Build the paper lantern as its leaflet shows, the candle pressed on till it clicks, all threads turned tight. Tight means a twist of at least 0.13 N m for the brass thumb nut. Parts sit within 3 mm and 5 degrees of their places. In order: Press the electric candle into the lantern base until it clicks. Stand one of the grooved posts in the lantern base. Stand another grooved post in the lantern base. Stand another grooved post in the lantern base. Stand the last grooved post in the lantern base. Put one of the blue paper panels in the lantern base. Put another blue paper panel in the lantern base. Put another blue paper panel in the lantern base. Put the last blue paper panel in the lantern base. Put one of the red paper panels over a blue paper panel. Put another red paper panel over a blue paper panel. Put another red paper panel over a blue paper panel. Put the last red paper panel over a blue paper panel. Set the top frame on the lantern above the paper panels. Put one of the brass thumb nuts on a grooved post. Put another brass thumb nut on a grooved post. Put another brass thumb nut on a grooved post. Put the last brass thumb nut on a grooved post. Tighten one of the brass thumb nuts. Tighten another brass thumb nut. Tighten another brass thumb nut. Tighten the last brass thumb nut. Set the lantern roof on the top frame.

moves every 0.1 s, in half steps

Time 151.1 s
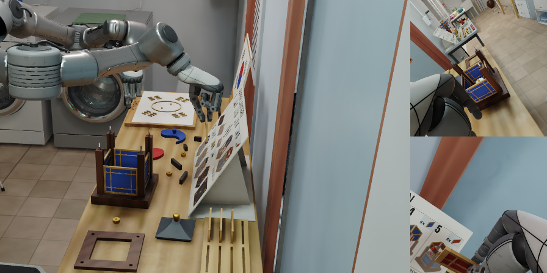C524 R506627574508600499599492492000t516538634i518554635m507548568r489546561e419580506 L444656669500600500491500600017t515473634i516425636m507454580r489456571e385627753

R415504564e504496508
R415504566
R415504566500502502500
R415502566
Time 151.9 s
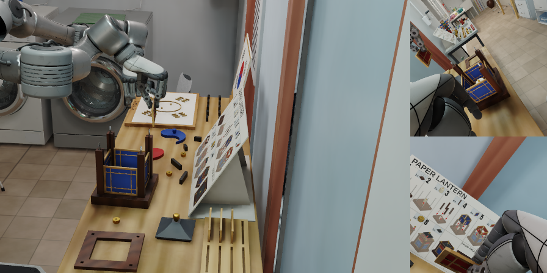C524 R471630599508600499599492491000t516538634i519554635m507549568r489547560e423583515 L444656669500600500491500600017t515473634i516425636m507454580r489456571e384627753

R458578532t503514496i500496498e513550529
R477568517e507542518
R490550504500500502500
R496528498
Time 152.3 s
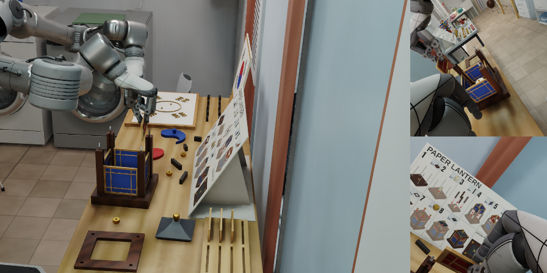C524 R464645605507600499599493490000t517538634i518554635m507549568r488547560e425592519 L444656669500600500491500600017t515473634i516425636m507454580r489456571e385627753

hold
hold
R498500500
hold
R500506498502506504500
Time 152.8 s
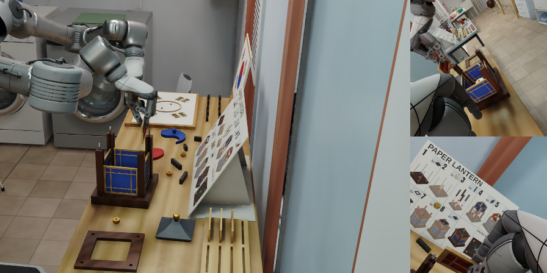C524 R464646605507600499599493490000t517539634i518554635m507549568r488547560e425592519 L444656669500600500491500600017t515473634i516425636m507454580r489456571e385627753

R504512498502510506500
R504518498502510506500
R502524496502508506500
R502524496500506502500t504514496i501496498
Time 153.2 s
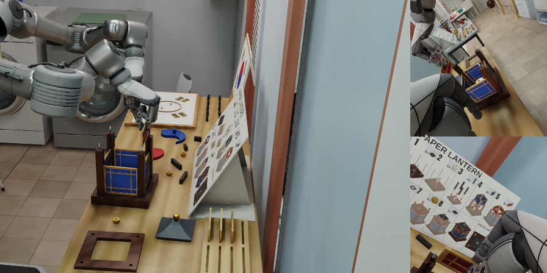C524 R465650605502600501599498483000t517539634i518554635m507549568r488547560e425595520 L444656669500600500491500600017t515473634i516425636m507454580r489456571e385627753

R500520498500502500500t504514496i501496498
R498516500t504514496i501496498
R496512500t504513495i501495497
Rt504513495
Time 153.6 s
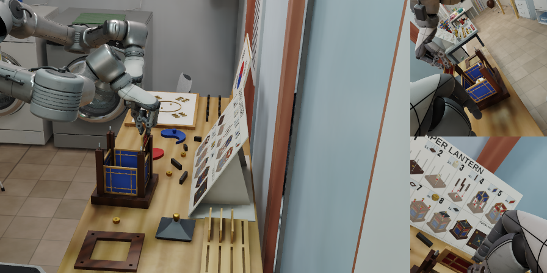C524 R465653605502600501598498482000t517539634i518555635m507549568r488547560e425597521 L444656669500600500491500600017t515473634i516425636m507454580r489456571e385627753

R498502498t504513495
Rt504513496
Rt504513496
R498504500t504513496
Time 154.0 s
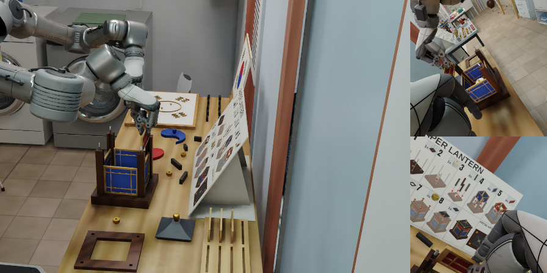C524 R465654605502600501598498482000t517539634i518555635m507549568r488547560e425598520 L444656669500600500491500600017t515473634i516425636m507454580r489456571e385627753

R498520500t504513496
R498536498t504513496
R498544498t504513496e498520506
R496544498t504513496
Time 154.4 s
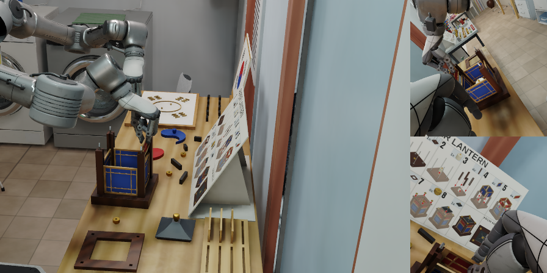C524 R465661605502600500598498482000t517539634i518555635m507549568r488547560e425601521 L444656669500600500491500600017t515473634i516425636m507454580r489456571e385627753

R496534498t504513496
R498522498t504513496
R498512500t504513496
Rt504513496
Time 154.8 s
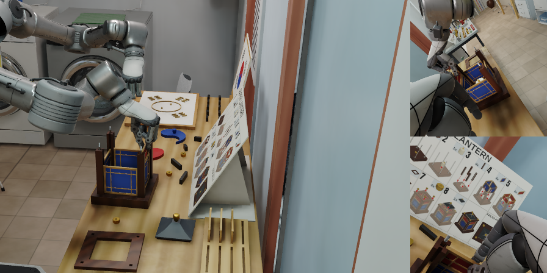C524 R465665605502600501598498482000t517539634i518555635m507549568r488547560e424604521 L444656669500600500491500600017t515473634i516425636m507454580r489456571e384627753

Rt504513496
R498504498t504513496
Rt504513496
Rt504513496e488546501
R498504500t504513496e476588503
Rt504513496e468604510
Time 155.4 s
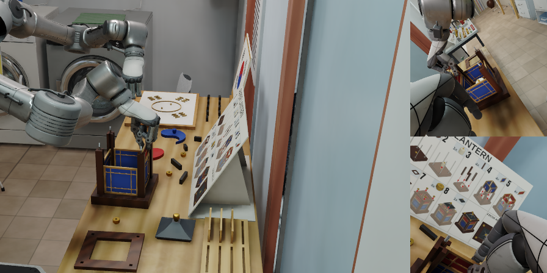C524 R465665605502600501598499482000t517539634i518555635m507549568r488547560e422614521 L444656669500600500491500600017t515473634i516425636m507454580r489456571e384627753

R498504498498500498500t504513496e465604518
Rt504513496e461602526
Rt504513496e458600534
Rt504513496e456596542
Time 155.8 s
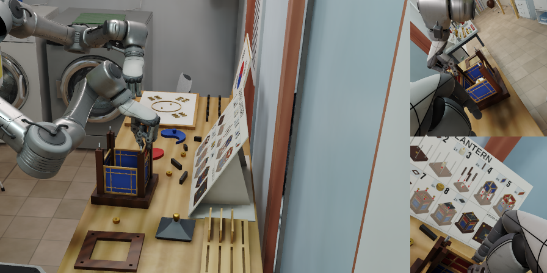C524 R465665605502600500598498482000t517539634i518555635m507549568r488547560e413636526 L444656669500600500491500600017t515473634i516425636m507454580r489456571e384627753

Rt504513496e460578542
Rt504513496
Rt504513496
R498504498500500500500t504513496
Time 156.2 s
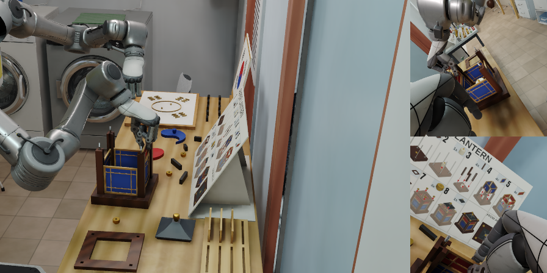C524 R465665605502600500598498482000t517539634i518555635m507549568r488547560e408645531 L444656669500600500491500600017t515473634i516425636m507454580r489456571e385627753

Rt504513496
Rt504513496
Rt502507498i500497499
Rt500499500i500501500
R498502500
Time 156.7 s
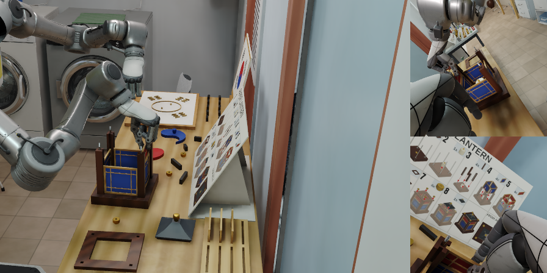C524 R465665605502600500598498482000t516537634i518555635m507549568r488547560e408645531 L444656669500600500491500600017t515473634i516425636m507454580r489456571e385627753

hold
R496492498t500500499i500502501
R496476498i499503501
R511466487t500496500i499507502m500500501r500500501
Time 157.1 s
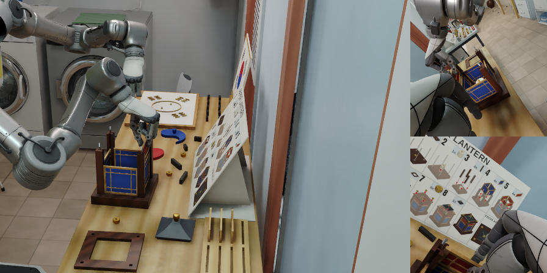C524 R465662605502600500598498482000t516536634i518556636m507549568r488547560e409645531 L444656669500600500491500600017t515473634i516425636m507454580r489456571e385627753

R536468468500498500500t499492500i498513500m500499505r500498505
R558478449500496500500m500499506r500499505
R571490434500496500500t500500499i499506499m500499505r501499506
R577500430500496500500t501504499m500497505r501499506 L500502498
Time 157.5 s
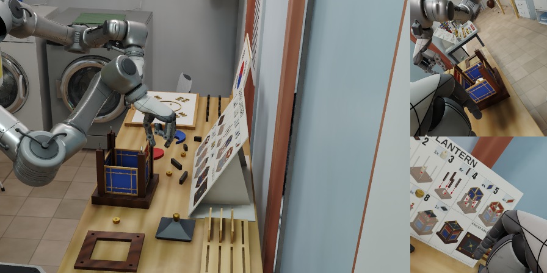C524 R476658595501600500599499485014t515527634i517567636m507548574r489545565e411639526 L444656669500600500491500600017t515473634i516425636m507454580r489456571e384627753

R577504430500494500500t501503500i500499500m500498505
R575508430t500503501m499500505r500499504
R575514430500496498500t500503501r500499502
R575522432500496498500t501503500
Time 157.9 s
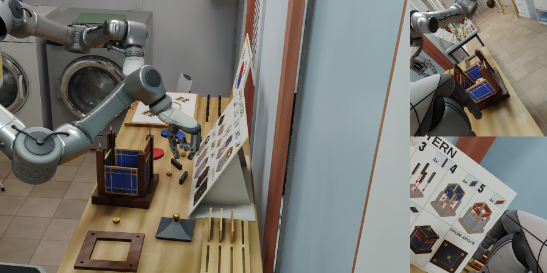C524 R496660579500600500599500489010t515531635i517566636m506547579r489544571e411634520 L444656669500600500491500600017t515473634i516425636m507454580r489456571e384627753

R573532432500496498500t501503500e503480482
R571540434502496498500t501503500m500500501
R569544437502496498500
R567548437500496498500t500502500
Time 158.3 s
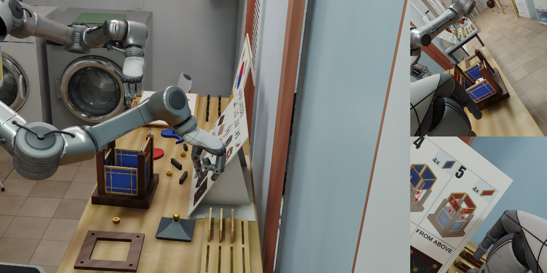C524 R512669566499600500600501492006t516534634i517566636m506547580r489543571e413630518 L444656669500600500491500600017t515473634i516425636m507454580r489456571e385627753

R565550439500496498500
R563552441500496496500
R559556445500496496500
R542556458
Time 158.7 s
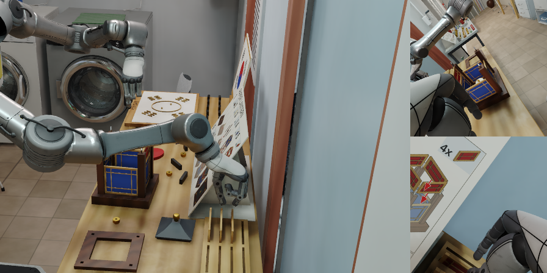C524 R526681554499600500600501495005t516535634i517566636m506547580r489543571e417628524 L444656669500600500491500600017t515473634i516425636m507454580r489456571e385627753

R519548479
R506534494
R500516498
hold
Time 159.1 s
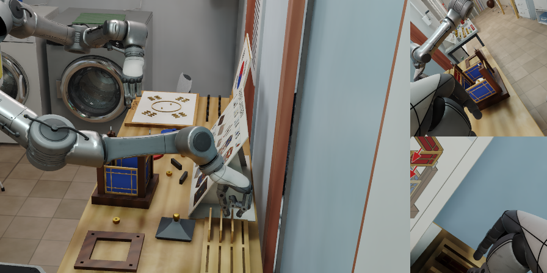C524 R528686552500600500600500495005t516535634i517566636m506547580r489543571e418629528 L444656669500600500491500600017t515473634i516425636m507454580r489456571e385627753

hold
hold
R498514500
R498526500
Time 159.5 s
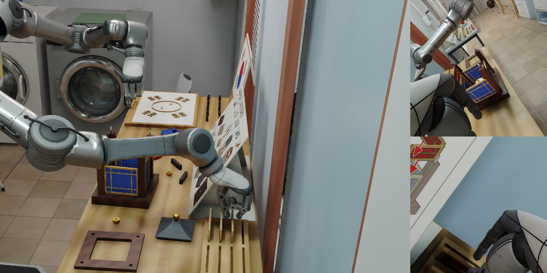C524 R528688552500600500600500495005t516535634i517566636m506547580r489543571e417630528 L444656669500600500491500600017t515473634i516425636m507454580r489456571e384627753

R498530500
R498526500500498498500
R498516500
hold
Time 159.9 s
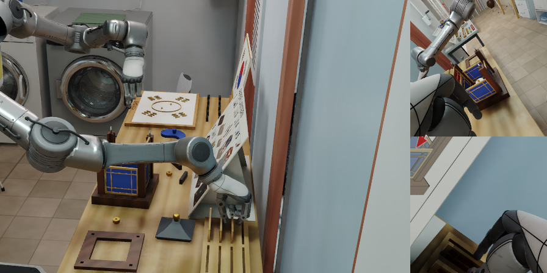C524 R528693553501600500600499496005t516535634i517566636m506547580r489543571e417632530 L444656669500600500491500600017t515473634i516425636m507454580r489456571e385627753

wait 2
Rt500504500i500495500
Rt501505500i501494500
Rt501505500i501493500
Rt501505500i501493500
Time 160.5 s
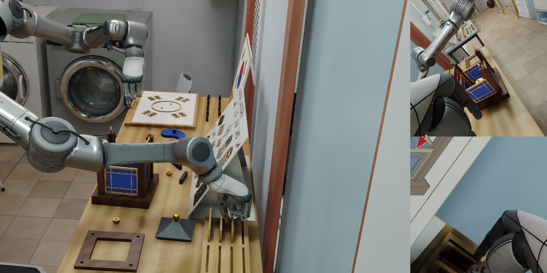C524 R528693553501600500600499496000t517540634i518561636m506547580r489543571e417632530 L444656669500600500491500600017t515473634i516425636m507454580r489456571e385627753

R496500498500500498500t501505500i501494499
R496500498500500496500t500501499i500497499
R498502498500500492500t501506498i501493498m500500499r500500499
R498500500500500490500t501510496i502489496m500500496r500500497
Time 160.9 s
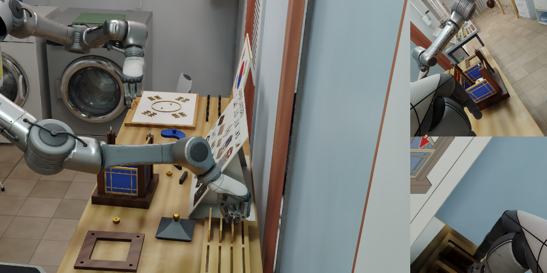C524 R528693553503600500600497496000t517540635i518559636m506547580r489543571e416633529 L444656669500600500491500600017t515473634i516425636m507454580r489456571e384627753

R496484500t501512496i502488495
R496466500t501512496m500500496r500500497e499486480
R488442503500496500500t501512496i502488495m500500497r500500497e498478466
R476422505500490500500t501512496i502488496m500500497r500500497e492474450
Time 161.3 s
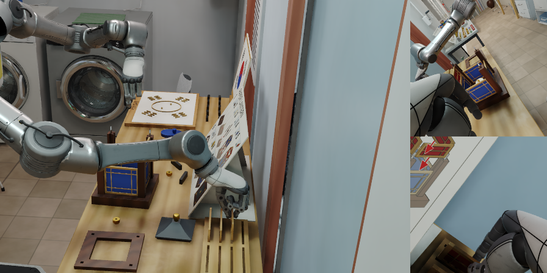C524 R527685553507600499600493497000t517542634i518558635m506547575r489543567e414632524 L445656669500600500491500600017t515473634i516425636m507454580r489456571e384627753

R456412510500482500500t501512496m500500497r500500497
R443414513502474500500t501511497m501500497r500501497
R437416515502470502500t501512496m501500497r500501497
R435416517500470504500t501512496m500500497r500501497
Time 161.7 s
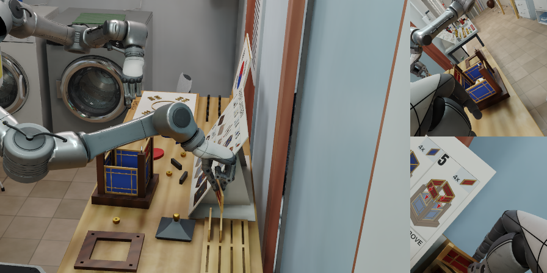C524 R516666555508600501599492514000t517542634i518558636m507547571r489544563e409627509 L444656669500600500491500600017t515473634i516425636m507454580r489456571e384627753

R433418517500468504500
R431420519502466502500t501512496m500501498r500501498e479454445
R423430526502464502500t501512496m500501498r499502499
R415442530500460504500t501512496m500501498
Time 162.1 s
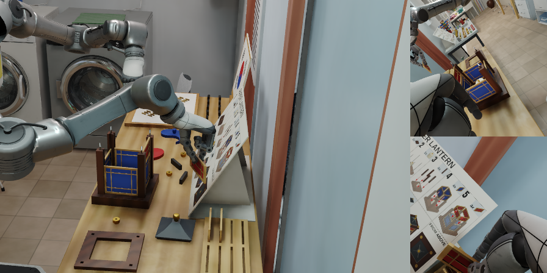C524 R503650559508600502593492535000t517542634i518558636m507548569r489545561e404618496 L444656669500600500491500600017t515473634i516425636m507454580r489456571e384627753

R410460536500456504500t501511496i502487495m500501499
R406474543500452502500t501511496
R404490545502450502500t501511496
R402498547502450504500t501512496
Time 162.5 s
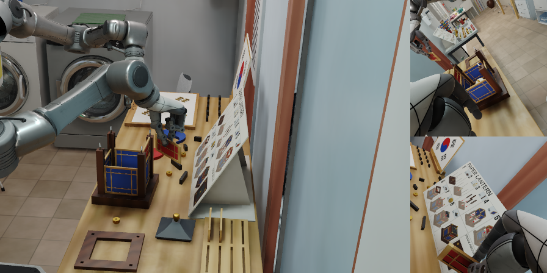C524 R480642568507600504574492567000t517541634i518557636m507549568r488547560e398614488 L444656669500600500491500600017t515473634i516425636m507454580r489456571e384627753

R402500549500450504500t501512496i502488496
R402502551500450504500t501512496
R402502551502450504500t501512496
R406502553502448504500t501512496
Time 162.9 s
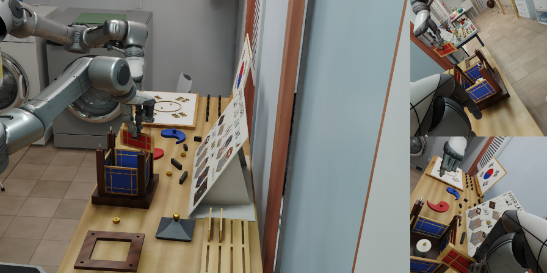C524 R462642578505600505548493587000t517541634i518557636m507549568r488547560e395613485 L444656669500600500491500600017t515473634i516425636m507454580r489456571e385627753

R421502558500446502500t501512496
R441504563500448502500t501512496
R474514547500466502500t501512496
R499524524502484502500t501512496
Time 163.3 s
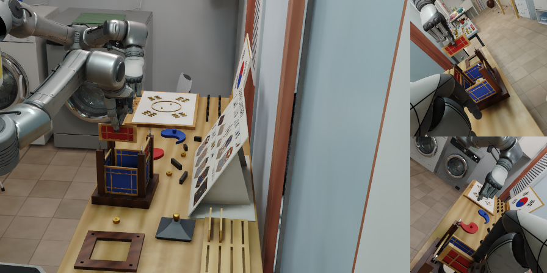C524 R447643590502600506513494599000t517541634i518557636m507549568r488547560e400613490 L444656669500600500491500600017t515473634i516425636m507454580r489456571e385627753

R504518508t501512496
R500506502t501512496
Rt501512496
Rt501512496
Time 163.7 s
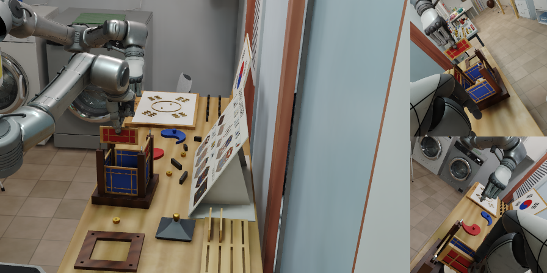C524 R447646592501600507509493599000t517541634i518557636m507549568r488547560e401615491 L444656669500600500491500600017t515473634i516425636m507454580r489456571e385627753

R498504500t501512496
R502514500502502500500t501512496
R504522500502506502500t501512496
R500526500502504500500t501512496
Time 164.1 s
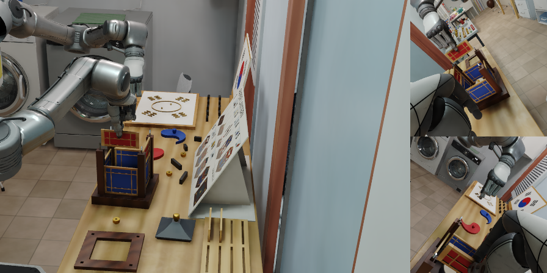C524 R448648592500600508511492599000t517541634i518557636m507549568r488547560e400617491 L444656669500600500491500600017t515473634i516425636m507454580r489456571e384627753

R498526500t501512496
R498522500t501512496
R498516500t501512496
R498508500t501512496
